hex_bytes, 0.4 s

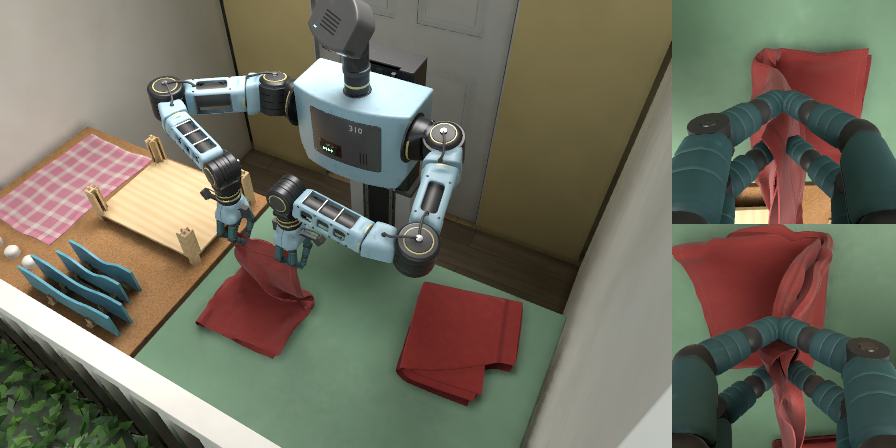R -311 1053 931, -1 100 -3, 51 4 86, 0, tips 19 -8 128, 19 2 126, -19 9 129, -19 -9 129. L -161 1058 848, -2 100 -4, -51 -4 -86, 0, tips 19 4 131, 19 -5 132, -19 -9 131, -19 8 132. Base. Camera 1282, -4 74 67, 100 6 0

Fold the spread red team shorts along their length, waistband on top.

800800800800800800FFF800800800800800800800800800800800800800800800800800800FFF800800800800800800800800800800800800800800800
